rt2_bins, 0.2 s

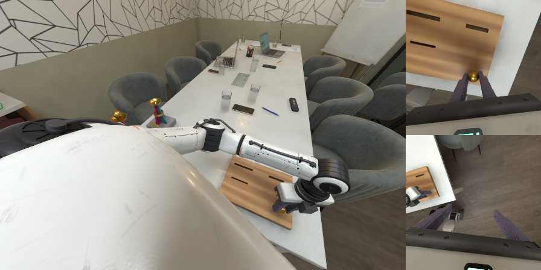R 465 -345 342, 0 0 -100, 0 -100 0, 128. L 431 -27 53, 0 -1 -100, 69 -72 1, 32. Base. Head 48 47. Camera 123 60 597, 46 51 -73, 75 -67 0

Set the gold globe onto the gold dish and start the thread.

0 128 128 128 128 128 128 0 128 128 131 128 128 128 255 128 128 128 128 128
